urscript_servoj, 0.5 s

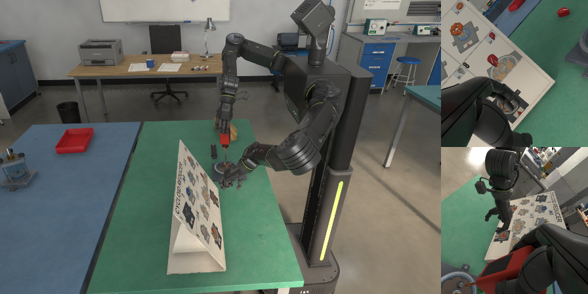R joints 109 37 -117 126 79 -34 18, 399 -7 248, 6 -1 -100, 24 97 0, 36, tips 13 9 105, 16 58 105, 3 58 105, -11 58 102, -23 54 92. L joints 83 59 -127 132 13 -58 94, 396 185 89, 0 0 -100, -98 19 0, 42, tips 12 -12 104, 20 -67 105, 5 -67 105, -8 -34 55, -18 -33 50. Torso joints 796. Base. Camera 520 1141 854, -7 -86 -51, -100 8 0
servoj([1.8960, 0.6375, -2.0334, 2.1972, 1.3707, -0.5891, 0.3174]) # right
rq_move(141) # right
set_thumb([0.013, 0.009, 0.105]) # right
set_index([0.016, 0.058, 0.105]) # right
set_middle([0.003, 0.058, 0.105]) # right
set_ring([-0.011, 0.058, 0.102]) # right
set_little([-0.023, 0.054, 0.092]) # right
servoj([1.4436, 1.0251, -2.2088, 2.2952, 0.2278, -1.0038, 1.6438]) # left
rq_move(122) # left
set_thumb([0.012, -0.012, 0.104]) # left
set_index([0.020, -0.067, 0.105]) # left
set_middle([0.005, -0.067, 0.105]) # left
set_ring([-0.008, -0.034, 0.055]) # left
set_little([-0.018, -0.033, 0.050]) # left
set_torso([0.796])
set_base([0.000, 0.000, 0.0000])

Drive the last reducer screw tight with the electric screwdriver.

servoj([1.8680, 0.6388, -2.0377, 2.2152, 1.2918, -0.5857, 0.3720]) # right
rq_move(190) # right
set_thumb([0.011, 0.044, 0.095]) # right
set_index([0.016, 0.040, 0.100]) # right
set_middle([0.003, 0.048, 0.101]) # right
set_ring([-0.010, 0.052, 0.100]) # right
servoj([1.4433, 1.0254, -2.2090, 2.2955, 0.2269, -1.0040, 1.6442]) # left
rq_move(121) # left
set_middle([0.005, -0.066, 0.105]) # left
set_little([-0.017, -0.033, 0.050]) # left
